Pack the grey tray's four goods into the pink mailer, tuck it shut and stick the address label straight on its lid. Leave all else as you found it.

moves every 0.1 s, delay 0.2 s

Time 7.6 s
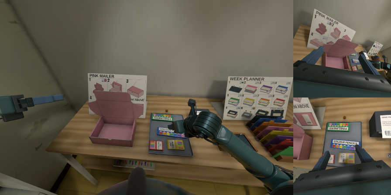C537 R539607331489581557598500518080e604597269 L416559326549538578586464464110e372523211 E496538

R500500500
hold
R500501500499499500500 L500502501500502501500
R500502501499497499500 L499504503500504503500
R500504503499493498500 L499507505499507505500
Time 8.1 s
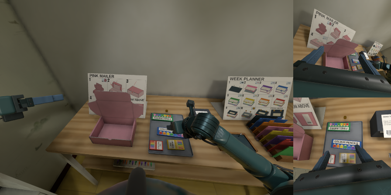C537 R538607331489581558598500518080e604597269 L416559326549538578586464463110e371523211 E496538

R500506505498490498500 L499510506499511507500
R500507506497487497500 L498512508499514510500
R500507506497485497500 L497514510499515511488
R500508505497484497500 L496515510498516512500
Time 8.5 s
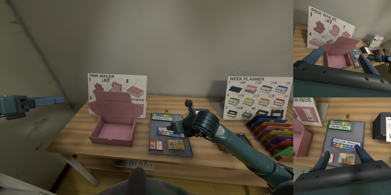C537 R538609332485583554596498529080e606595269 L416563328555543571583471453110e370527215 E496538

R500508506496484497500 L496515510498517512473
R500508506496484496500 L496515510498517512500
R500508506497485496497 L496516510498516511473
R501508505497485497500 L496515509499516512500
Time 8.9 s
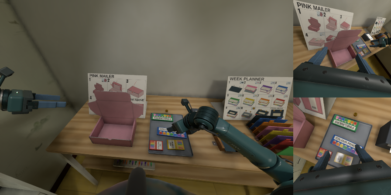C537 R538613335478586546587495550080e609592270 L414569332562555556574483435085e367537226 E496538

R501508505496485497500 L496515509499516512473
R501508506496484496500 L496515510499516512500
R501508506497485496500 L495516510498516512478
R501508505497485497500 L495516509498517512500
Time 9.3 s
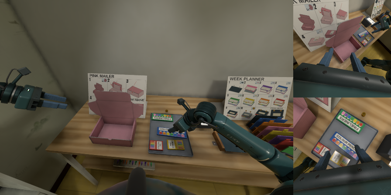C537 R538616337473589536573494568077e610589273 L412575336563566540559493419050e368551239 E496538

R501508505496485497500 L495515509498516511500
R501508506496484497500 L494515510499516512500
R501509505497484496500 L494515510499516512500
R502508505497485496500 L494515510499517512500
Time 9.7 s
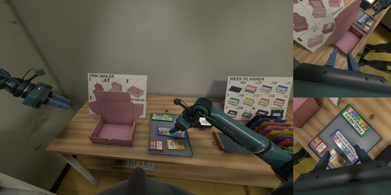C537 R539619339471592525556495583077e610587276 L410582340559577524539499408032e372558253 E496538

R502508505497485496500 L494515510499517512500
R501508506496485497500 L493515510499516512500
R501508506496485497500 L493514510498515512500
R502507505497487497500 L494512509498514511500
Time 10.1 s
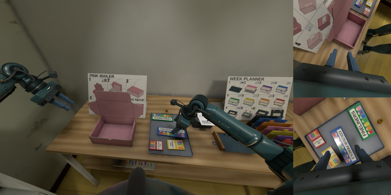C537 R540623341472595514536496593077e608585281 L407588344549587509515502401032e378559265 E496538

R502506504498488497500 L495511508499513509500
R501504503499491498500 L496508506500509507500
R501503502499494499500 L497505504500506504500
R501501500499498499500 L498502501500503502500
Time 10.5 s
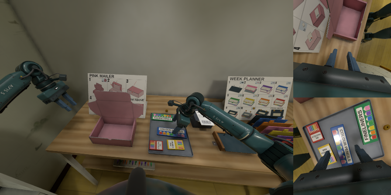C538 R540626343473596505517499598077e605584285 L405593348537593498495500400032e383558275 E496538

R500500500 L499501500
hold
hold
R500504500500500500496
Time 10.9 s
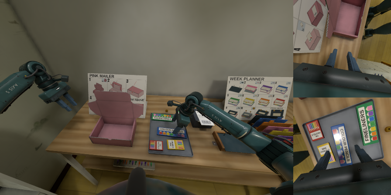C537 R540626343474597503514500599077e604584286 L404594349534594497491500400032e385557277 E496538

R499508500500500500494
R498515500
R498520500
R498523500
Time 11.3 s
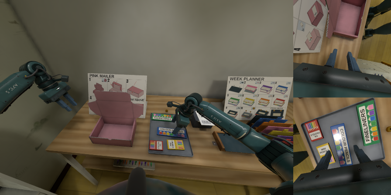C537 R540628343474597503514500599071e604584286 L404594349534594497491500400032e385558277 E496538

R499523500
R499520500501500500500
R500515500
R500510500
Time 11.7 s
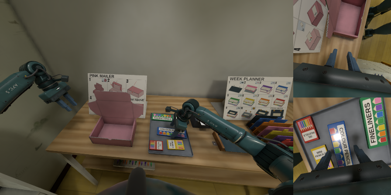C537 R539638343474597503514500599071e602587285 L404594349534594497491500400032e385558277 E496538

R500506500
hold
hold
R500500499500500500493
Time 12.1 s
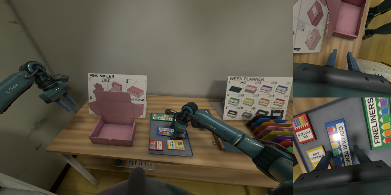C537 R539641343474597504514500599071e602589284 L404594349534594497491500400032e385558277 E496538

hold
R500500500
R500500501500500500493
hold
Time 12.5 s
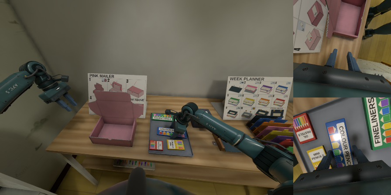C537 R539641343474597504514500599064e602589284 L404594349534594497491500400032e385558277 E496538

R500500500500500500493
hold
hold
hold
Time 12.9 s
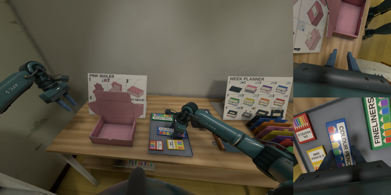C537 R539641343474597504514500599055e602589284 L404594349534594497491500400032e385558277 E496538

R500500500500500500493
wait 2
R500496500
R499491500
R496484499
R491478497
R483473494e493499507
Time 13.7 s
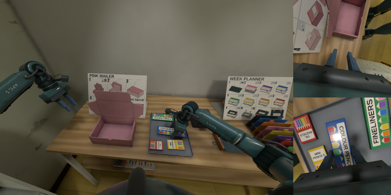C537 R539639343474597504514500599055e602588284 L404594349534594497491500400032e385558277 E496538

R473471492500499500500
R462473489
R456476488500499500500
R452481491
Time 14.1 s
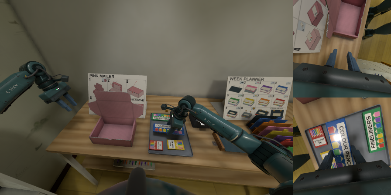C537 R531628341474597504514499599055e599587287 L404594349534594497491500400032e385558277 E496538

R450486495500499500500
R448492499
R447497501500498501500
R445499503e452501515
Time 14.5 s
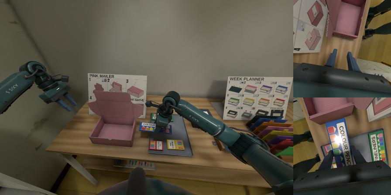C537 R510621337475597504512500599055e587588295 L404594349534594497491500400032e385558277 E496538

R445500504
R445499504500499500500
R445499505
R445498504
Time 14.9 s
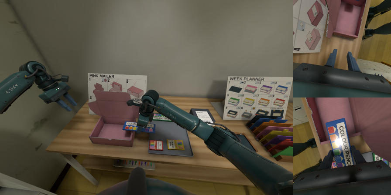C537 R488621338474597503511500599055e568588301 L404594349534594497491500400032e385558277 E496538

R445498503500499501500
R451497503
R459498503e459488498
R470498502501499500500
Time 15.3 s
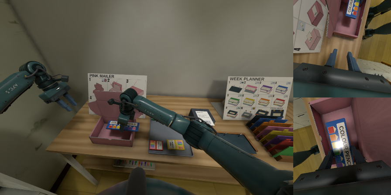C537 R465620339474597502509501600055e547582304 L404594349534594497491500400032e385558277 E496538

R481499501
R491499501
hold
hold
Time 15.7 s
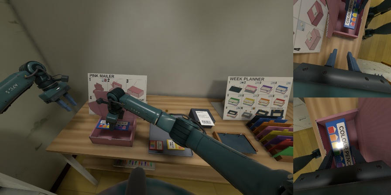C537 R454620340475597502508500600055e534578304 L404594349534594497491500400032e385558277 E496538

hold
R500504500
R500508500
R500516500
R499522500
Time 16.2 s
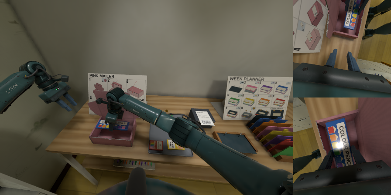C537 R454620340474597502508500600055e533577303 L404594349534594497491500400032e385558277 E496538

R499528499
R500530499
R500528499
R499525499
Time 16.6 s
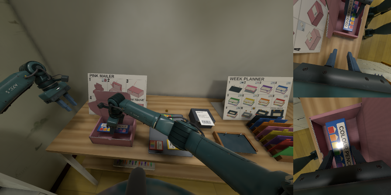C537 R453629340474597502508500600055e533580302 L404594349534594497491500400032e385558277 E496538

R499518500500501501500
R500513500
R501509500
R500505500500500500513
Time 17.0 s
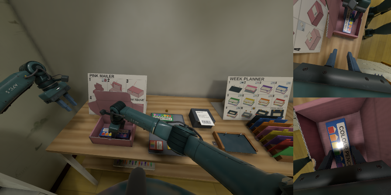C537 R453639340474597502508500600055e532583299 L404594349534594497491500400032e385558277 E496538

hold
hold
hold
hold
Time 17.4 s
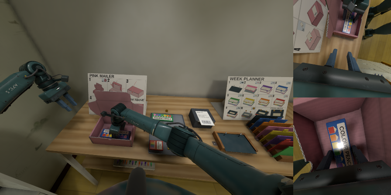C537 R453641340474596502509500600067e531583299 L404594349534594497491500400032e385558277 E496538

hold
R500496500
R500489500
R500478500
R501469500
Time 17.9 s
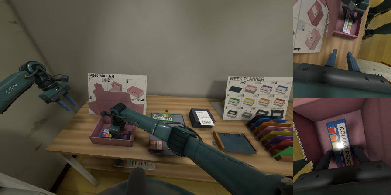C537 R453640340474596502509500600068e532583299 L404594349534594497491500400032e385558277 E496538

R504464499e506494507
R510464498e511496507
R520472496500499501500e523503506
R531481495500499502500e534509504
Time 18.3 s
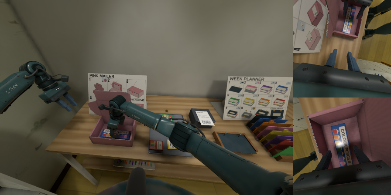C537 R454627339474596503509500600068e534581301 L404594349534594497491500400032e385558277 E496538

R543493492499500503500e545517499
R550500490499500503504
R555505489500499503500
R555505489500499504503
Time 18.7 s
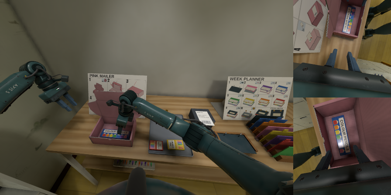C537 R468621337470595502508500600069e547584303 L404594349534594497491500400032e385558277 E496538

R555506488500499504500
R556506488500499503500e554511478
R556506489500499503500
R555505489499499504500
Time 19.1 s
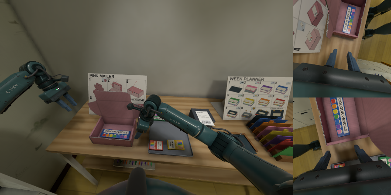C537 R491622333465594503507499600075e571591298 L404594349534594497491500400032e385558277 E496538

R556505489499499504500
R555505489500499503503
R555505489500500503500
R554505489500500503500
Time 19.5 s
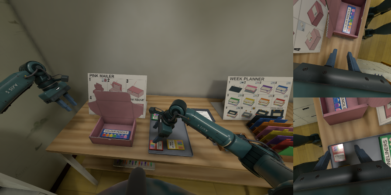C537 R514624328460592502506500600075e594592287 L404593349534594497491500400032e384558277 E496538

R550505490500499503500
R542504492500499503500
R530503495
R519501497500500501500
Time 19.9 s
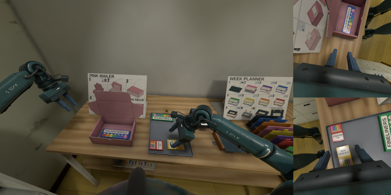C537 R536626324456590503505500600078e613586273 L404593349534594497491500400032e384558277 E496538

R509501498
hold
hold
hold
